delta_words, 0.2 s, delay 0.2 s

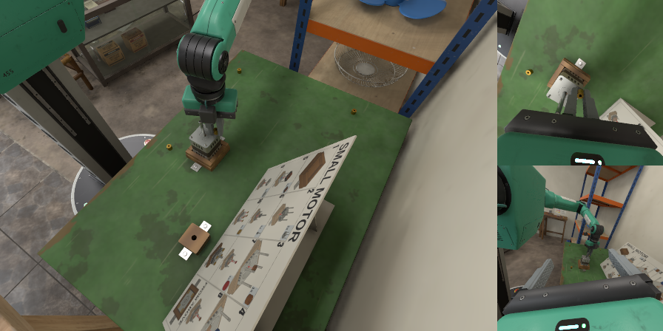R -469 288 142, 65 7 75, 70 -42 -57, 110. L -82 518 400, 0 100 -1, 99 0 -11, 12. Base. Camera 617, 0 87 50, 100 0 0

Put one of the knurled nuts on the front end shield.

R right 0 L right 0 ccw 44 open 15 B500500500
